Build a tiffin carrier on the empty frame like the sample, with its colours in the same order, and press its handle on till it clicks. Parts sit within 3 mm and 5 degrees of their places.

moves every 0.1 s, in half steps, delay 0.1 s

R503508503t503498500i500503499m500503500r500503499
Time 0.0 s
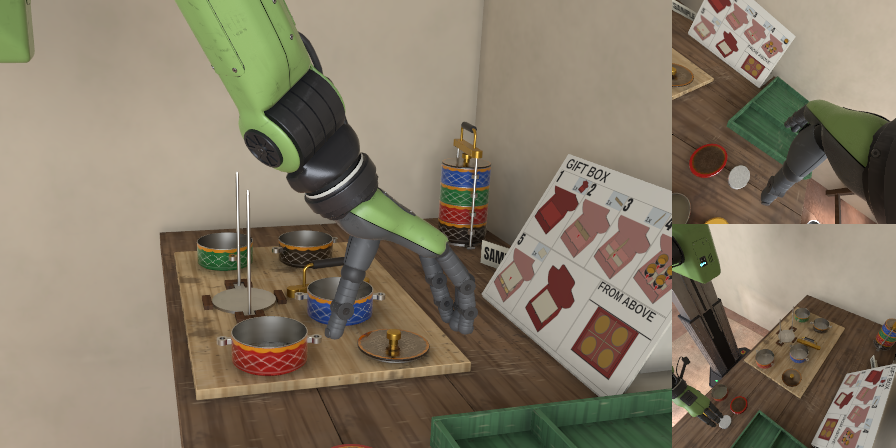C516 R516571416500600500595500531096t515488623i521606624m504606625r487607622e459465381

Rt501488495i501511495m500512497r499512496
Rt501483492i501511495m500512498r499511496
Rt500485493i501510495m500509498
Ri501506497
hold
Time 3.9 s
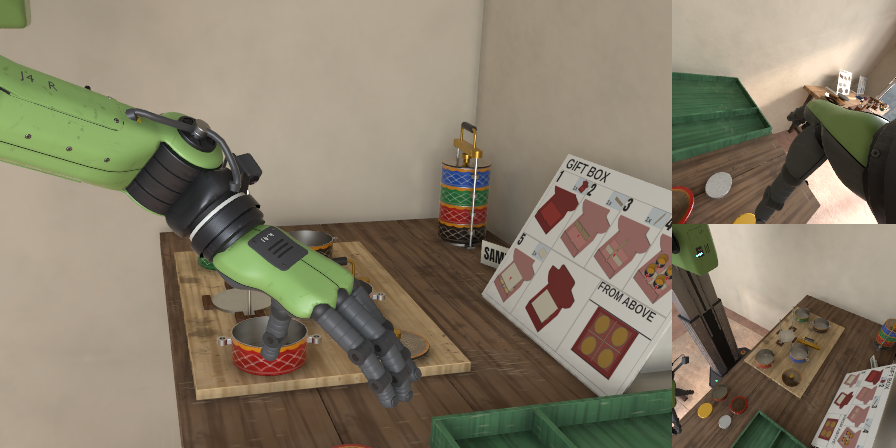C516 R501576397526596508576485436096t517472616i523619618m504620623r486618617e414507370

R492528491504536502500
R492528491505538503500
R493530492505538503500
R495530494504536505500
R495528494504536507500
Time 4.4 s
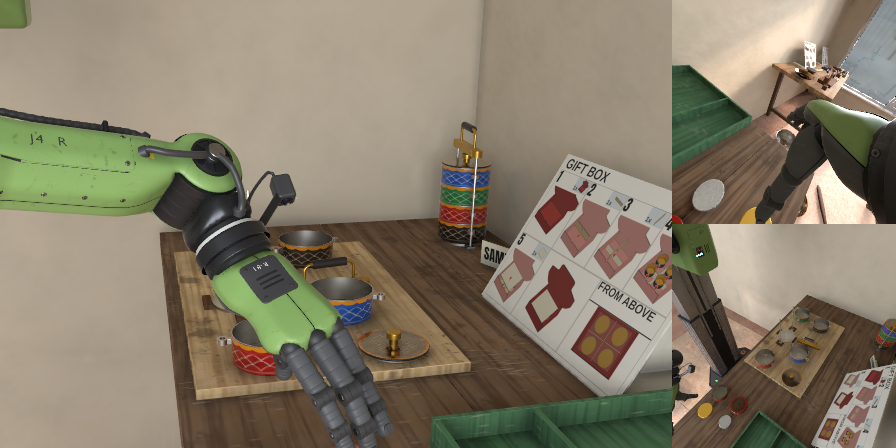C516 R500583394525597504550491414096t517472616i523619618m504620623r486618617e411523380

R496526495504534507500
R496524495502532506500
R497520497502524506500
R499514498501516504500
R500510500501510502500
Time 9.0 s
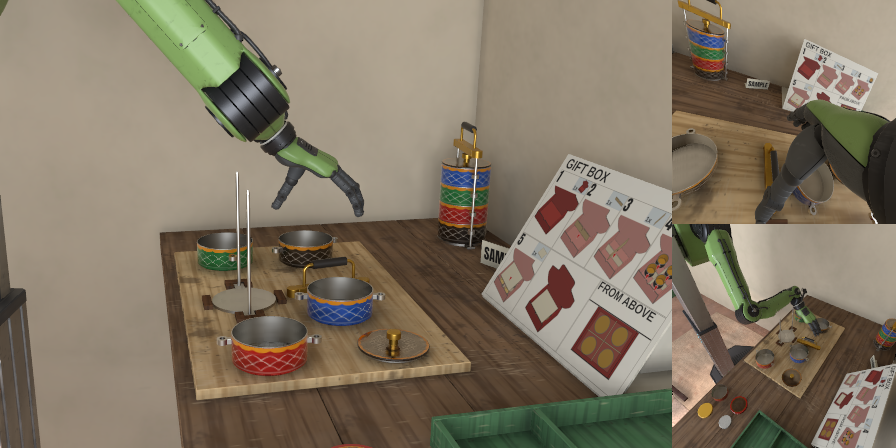C516 R491588588505598519600496498096t517471616i523619618m504620623r486618617e471531506

B553502539
B544501532
B532501523
B518500513
R499502493
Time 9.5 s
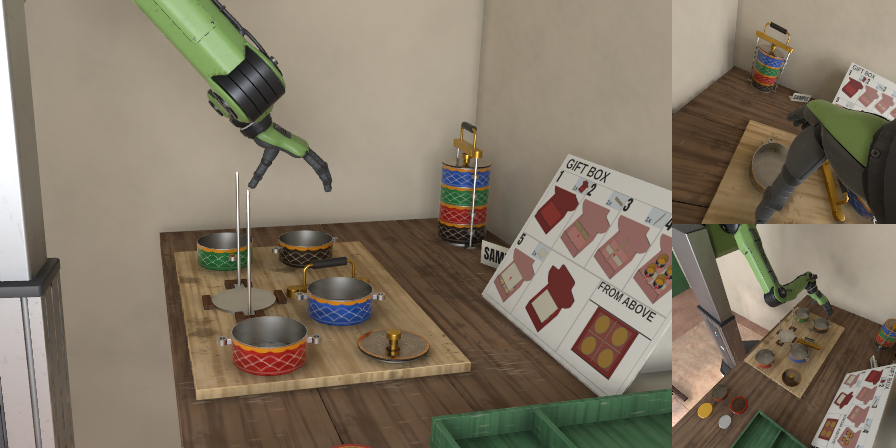C516 R478588622503598519600496508096t517471616i523619618m504620623r486618617e468532537

hold
hold
R496506501500500500500
hold
hold
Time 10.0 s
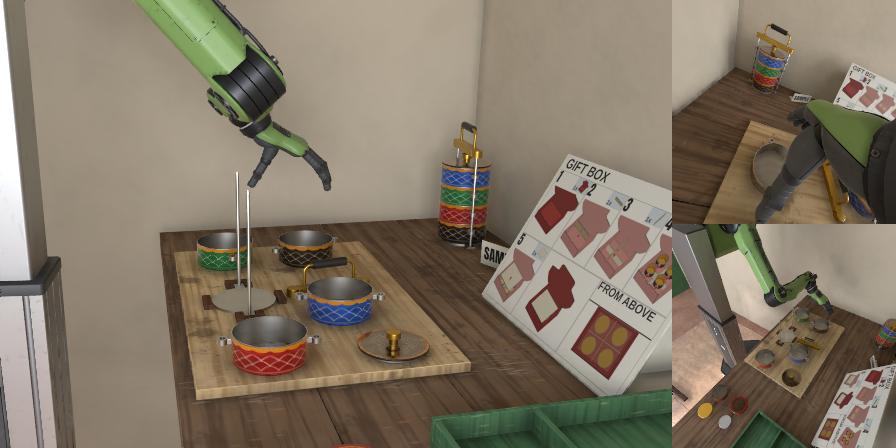C516 R479588621503598520600496508096t517471616i523619618m504620623r486618617e468531537

hold
hold
R500510500498508501500
R504518502496516501500
R508524503494524502500
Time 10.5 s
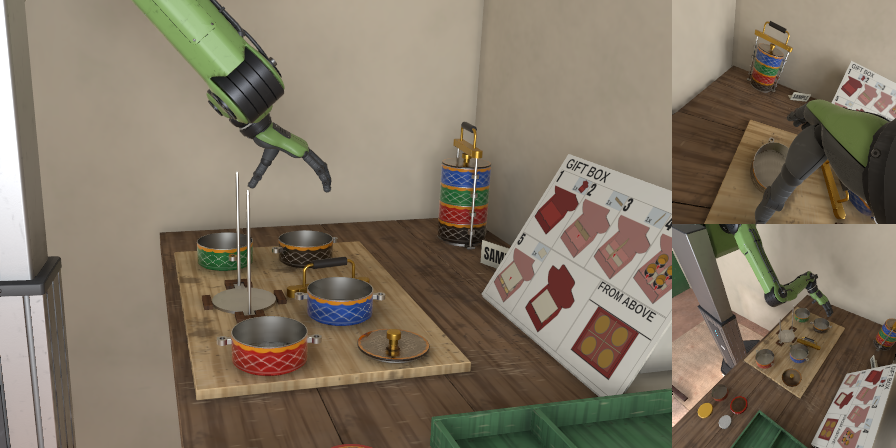C516 R480589621503598518600496502096t517471616i523619618m504620623r486618617e466533539

R511526501491530502500
R514526498491532502500
R514526498494532502500
R514528498494534502500
R513526500494534502500
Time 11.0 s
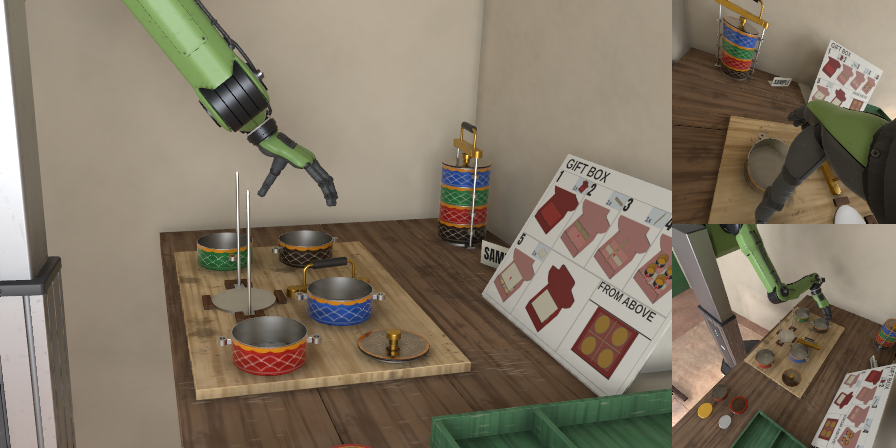C516 R484595620505599510596498473096t517471616i523619618m504620623r486618617e460537548

R513526500496534501500
R513524500496534501500
R511524498497534500500
R511522498497534500500
R508522501497532500500
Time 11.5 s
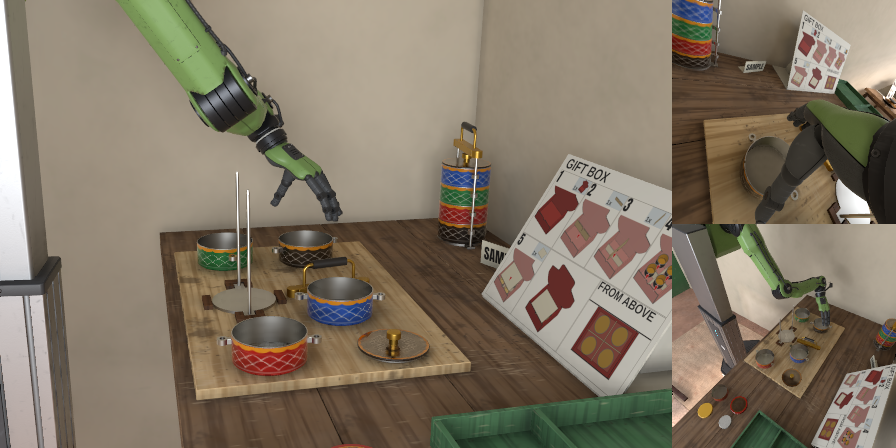C516 R488601619506600505583497444096t517471616i523619618m504620623r486618617e455539559

R506522500499530498500
R503518500499522498500
R500514500499514498500
R498508501500508500500
hold
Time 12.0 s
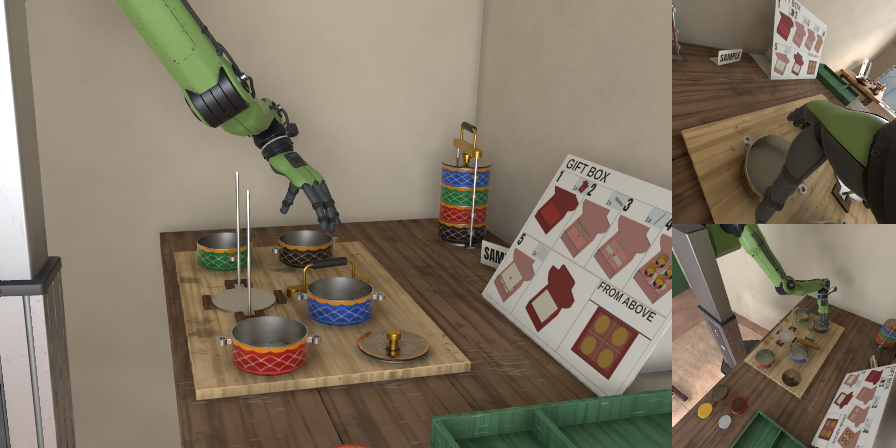C516 R489605618508600503571496430096t517471616i523619618m504620623r486618617e452538566

R500504503
hold
R498506501
R499518498
R500534497501502502500
R500544500503504503500
R500546503503504503500
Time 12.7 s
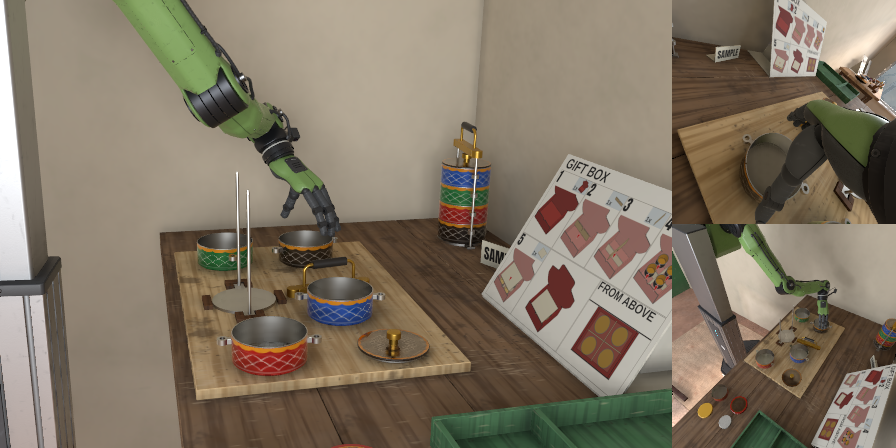C516 R489609617507600503570498429096t517471616i523619618m504620623r486618617e451539567

R500538503503502503500
R498528504501502502500
R498518504
R498508504500500500500
hold
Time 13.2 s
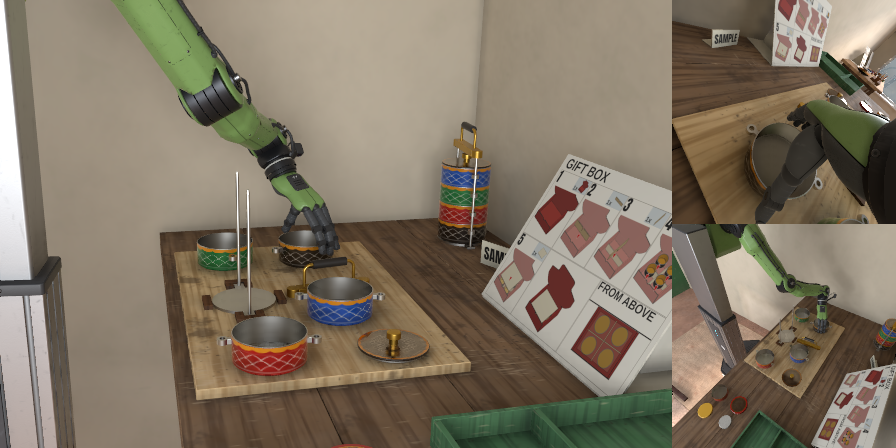C516 R489616618504600505569500428096t517471616i523619618m504620623r486618617e449539570

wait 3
R500506503
R500508503500500500500
hold
hold
R498504504
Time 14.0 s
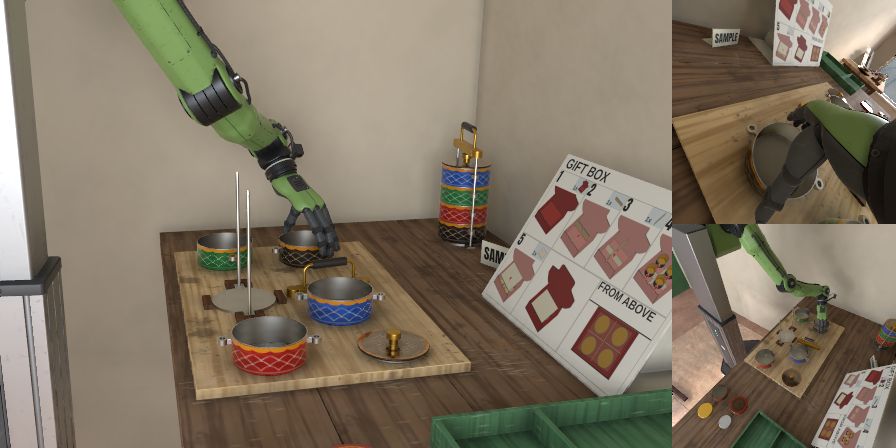C516 R489616618504600505569501428096t517471616i523619618m504620623r486618617e449539570

hold
Rt502506503i499492504m500489503r501490504
Rt501516508i499490505r500489504
Rt499514506i499490505m500489503r500489504
Rt498513505i500493503m500489502r500489503
Rt497511503i500495502m500489502r500490502
Rt497509502i500493503m500489502r500492501
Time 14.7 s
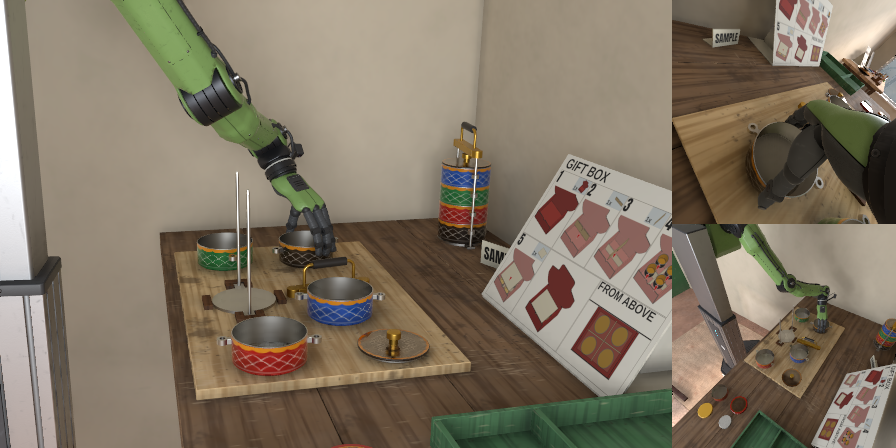C516 R489616618504600505569501428096t517484622i522609623m504606627r487603623e449539570

Rm500489501r500491501
Ri500496501m500489501r501489502
Rt498509502m500489501r501489501
Rt496510502m500489501r502490501
Rt493510502i499499501
